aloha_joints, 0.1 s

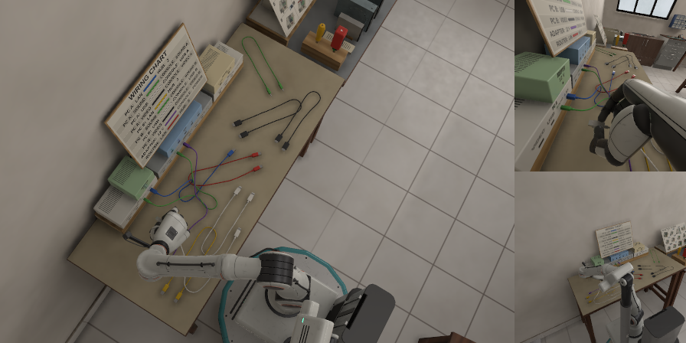R joints -26 9 111 -74 89 128, 587 38 72, 43 -12 -90, -19 -98 5, 2, tips 24 49 155, 26 80 157, 9 64 89, -14 61 79, -31 59 72. Torso joints 375. Base. Camera 139 310 1973, 13 -31 -94, -85 -52 6
[-0.446, 0.152, 1.933, -1.299, 1.558, 2.231, 0.01, 0.024, 0.049, 0.155, 0.026, 0.080, 0.157, 0.009, 0.064, 0.089, -0.014, 0.061, 0.079, -0.031, 0.059, 0.072, 0.375, 0.000, 0.000, 0.000]

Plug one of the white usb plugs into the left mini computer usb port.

[-0.428, 0.199, 1.902, -1.304, 1.469, 2.233, 0.00, 0.026, 0.064, 0.148, 0.028, 0.065, 0.149, 0.009, 0.064, 0.089, -0.015, 0.060, 0.080, -0.030, 0.059, 0.072, 0.375, 0.000, 0.000, 0.000]
